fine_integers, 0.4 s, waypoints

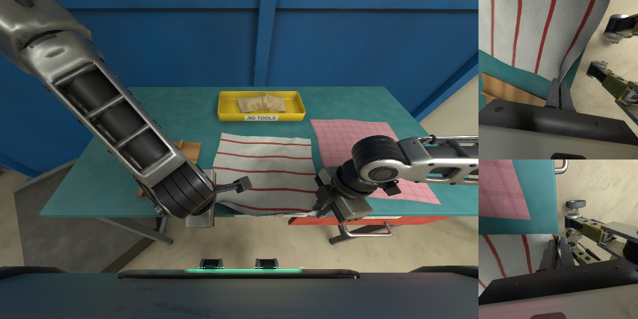R 242 -213 875, -10 7 -99, -98 -17 9, 10. L 261 75 896, 27 0 -96, -96 -1 -27, 2. Base. Head 0 55. Camera 112 0 1297, 57 0 -82, 0 -100 0
24173,-21308,87550,23834,-20128,-1912,1033,26078,7466,89590,-20811,20659,-2853,190,0,0,0,-15,9597

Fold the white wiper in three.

24287,-21423,87455,23827,-20119,-1931,534,26001,7463,89629,-20838,20745,-2806,0,-1,-2,3,-15,9588
